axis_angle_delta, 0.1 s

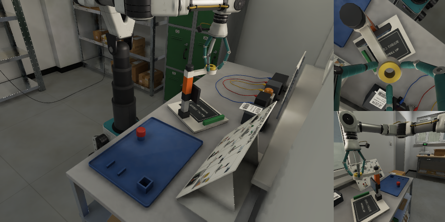R 553 91 1013, -2 1 -100, -16 99 1, 58, tips 0 -35 200, 30 18 199, -32 18 200. Base. Camera 995 -804 1407, -50 65 -56, 77 64 6

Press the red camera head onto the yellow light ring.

position: 0.0 0.0 0.0; thumb: 0.0 0.0 0.0; index: 0.0 0.0 0.0; middle: 0.1 0.0 0.0
